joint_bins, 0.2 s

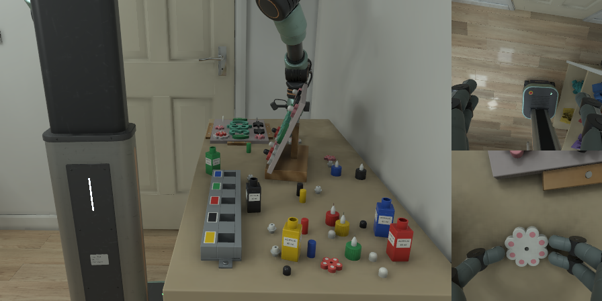R joints -29 49 70 61 -49 -12, 202 -584 8, 0 0 -100, 99 -15 0, 53, tips 0 -35 133, 12 34 134, -12 34 134. L joints 35 -7 79 -6 -115 91, 579 187 287, 0 0 -100, 0 -100 0, 126, tips 0 75 145, 12 -74 147, -12 -74 147. Torso joints 930. Base. Camera -1062 -294 420, 94 -4 -33, -5 -100 0

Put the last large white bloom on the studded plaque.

130 126 125 127 128 126 107 128 128 128 128 128 128 128 128 128 128 128 128 128 128 128 255 128 128 128 128 128 128 128 128 128 128 128 128 128
